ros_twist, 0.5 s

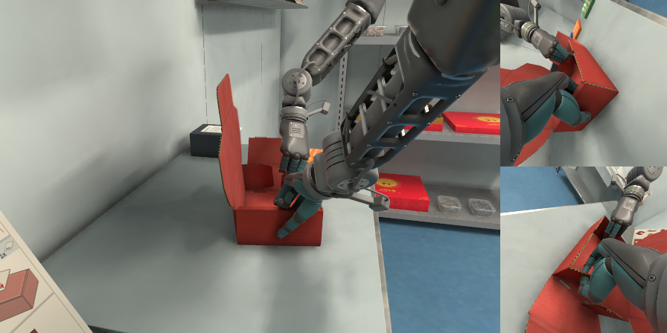R 30 -108 900, 19 -7 -98, -7 99 -9, 0, tips 15 35 107, 20 49 107, 7 45 63, -10 43 56. L 59 99 894, 49 -4 -87, 0 100 -4, 8, tips 15 -35 124, 23 -58 123, 6 -58 123, -10 -43 54. Base. Camera 106 733 1254, 2 -94 -35, -100 -2 0

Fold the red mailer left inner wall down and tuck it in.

right_twist: {linear: {x: 0.000, y: 0.000, z: 0.000}, angular: {x: 0.00, y: 0.00, z: 0.00}}
right_gripper: {position: 0.000}
right_thumb: {thumb_x: 0.000, thumb_y: 0.000, thumb_z: 0.000}
right_index: {index_x: 0.000, index_y: 0.000, index_z: 0.000}
right_middle: {middle_x: 0.000, middle_y: 0.000, middle_z: 0.000}
right_ring: {ring_x: 0.000, ring_y: 0.000, ring_z: 0.000}
left_twist: {linear: {x: 0.000, y: -0.001, z: 0.025}, angular: {x: 0.01, y: 0.00, z: 0.00}}
left_gripper: {position: 0.000}
left_thumb: {thumb_x: 0.008, thumb_y: -0.043, thumb_z: -0.030}
left_index: {index_x: -0.002, index_y: 0.025, index_z: -0.010}
left_middle: {middle_x: -0.001, middle_y: 0.023, middle_z: -0.011}
left_ring: {ring_x: 0.000, ring_y: 0.000, ring_z: 0.000}
cmd_vel: {linear: {x: 0.000, y: 0.000}, angular: {z: 0.000}}
